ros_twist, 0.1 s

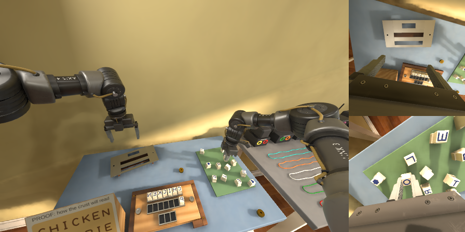R 546 -425 49, 0 0 -100, -96 26 0, 21. L 598 139 263, 0 0 -100, 0 -100 0, 110. Base. Camera 139 -17 658, 83 -16 -54, -19 -98 0

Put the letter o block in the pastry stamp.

right_twist: {linear: {x: -0.023, y: 0.047, z: 0.145}, angular: {x: 0.00, y: 0.00, z: 0.00}}
right_gripper: {position: 0.000}
left_twist: {linear: {x: 0.000, y: 0.000, z: 0.000}, angular: {x: 0.00, y: 0.00, z: 0.00}}
left_gripper: {position: 0.110}
cmd_vel: {linear: {x: 0.000, y: 0.000}, angular: {z: 0.00}}
